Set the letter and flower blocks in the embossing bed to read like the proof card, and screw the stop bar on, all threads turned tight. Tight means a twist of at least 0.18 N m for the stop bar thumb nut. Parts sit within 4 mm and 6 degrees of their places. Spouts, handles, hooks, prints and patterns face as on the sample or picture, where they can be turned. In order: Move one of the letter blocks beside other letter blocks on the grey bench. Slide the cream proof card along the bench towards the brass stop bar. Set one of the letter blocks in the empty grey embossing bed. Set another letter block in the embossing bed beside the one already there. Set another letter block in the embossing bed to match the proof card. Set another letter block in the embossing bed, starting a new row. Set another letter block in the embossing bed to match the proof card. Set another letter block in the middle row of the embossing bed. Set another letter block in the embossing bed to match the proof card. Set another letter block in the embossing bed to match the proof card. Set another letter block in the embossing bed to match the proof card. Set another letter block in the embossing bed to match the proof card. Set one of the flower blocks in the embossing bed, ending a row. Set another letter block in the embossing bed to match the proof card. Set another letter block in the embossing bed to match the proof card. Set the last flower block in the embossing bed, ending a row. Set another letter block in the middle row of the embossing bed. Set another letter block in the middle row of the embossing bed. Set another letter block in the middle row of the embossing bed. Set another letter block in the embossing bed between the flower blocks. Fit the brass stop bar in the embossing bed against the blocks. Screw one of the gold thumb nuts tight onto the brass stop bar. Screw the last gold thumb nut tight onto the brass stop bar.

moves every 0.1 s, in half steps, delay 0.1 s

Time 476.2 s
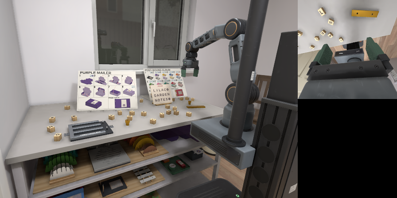C516 R576536535501600501592499540094e608468459

hold
B496500499
B486500498
B472500496
B459500493
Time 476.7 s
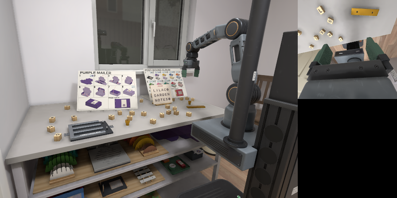C516 R577536532501600500592499540094e609468457

B448500491
B441501490
B437501490
B436501490
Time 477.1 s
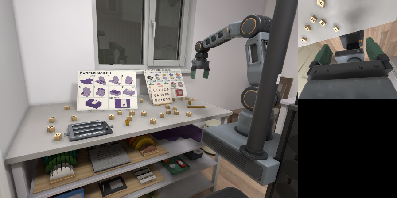C516 R589536513501600500593499537094e618468439

B439500492
B444500492
B453500493
B466500493
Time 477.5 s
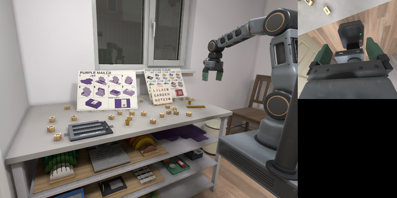C516 R600536490501600501594499535094e628468415

B480500496
B495500496
B509500487
B522500471
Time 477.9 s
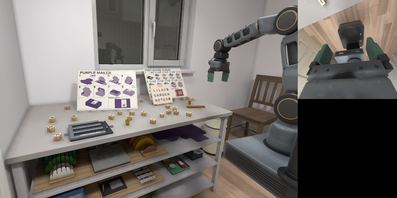C516 R604536485501600501594499534094e632468406

B533499453
R502502504 B542498440
B548497431
B549497430
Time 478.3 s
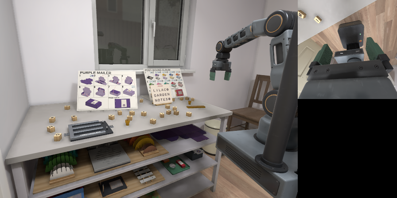C516 R617536503501600500598499520094e632468420

B548497433
B542498442
R501498498 B534498454
B522499469
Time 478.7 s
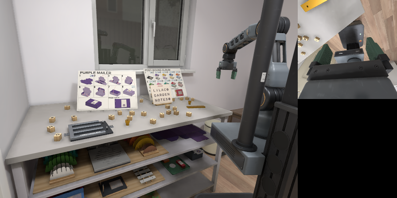C516 R637536525501600500600499501094e637468440

R499498498 B509500489
B504500507
B507500523
R498502501 B513500538
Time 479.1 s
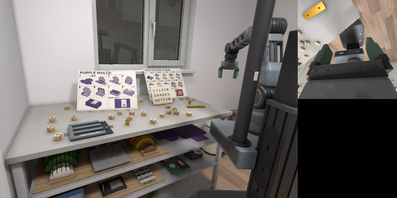C516 R641536528501600500600499498094e638468446

B518501551
B522501562
B526501570
R497500501 B528502573
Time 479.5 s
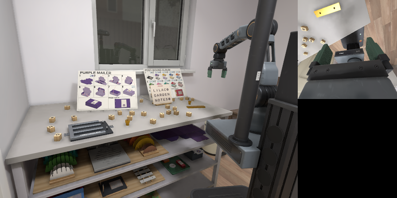C516 R621536536501600500599499514094e633468453

B528502576
B527502576
B525502568
B522501560
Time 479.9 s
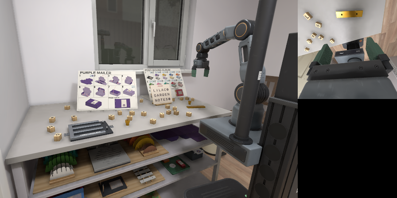C516 R593536541501600500594499535094e623468462

B518501548
R503500500 B513501535
B508500520
B506500506
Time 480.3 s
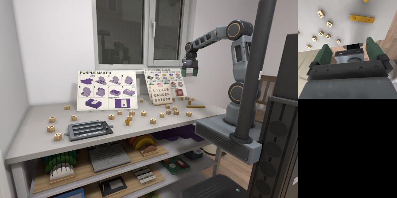C516 R576536541501600500588499547094e615468467

R501498501 B511500500
B518500499
B518500499
B510500499
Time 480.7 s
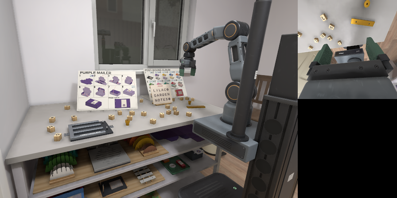C516 R573536546501600501588499547094e613468471

hold
hold
hold
hold
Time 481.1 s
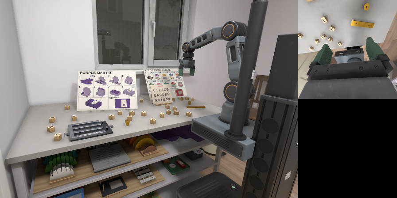C516 R573536547501600501588499547094e611468474

R506508508500496500500
R513518521500490500500
R522534540500482500500
R533548556500476500460
R544564572500468500460
